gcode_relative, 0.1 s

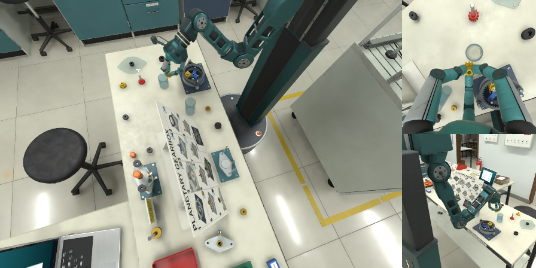R 480 -153 126, 31 -11 -94, -91 -31 -26, 10, tips 0 -13 152, 13 7 152, -11 6 152. Base. Camera 681 379 787, -24 -29 -93, -86 51 6

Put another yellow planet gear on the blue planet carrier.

G91 G1 X-22.6 Y4.8 Z0.0 A1.2 B3.4 C0.4 S0.0
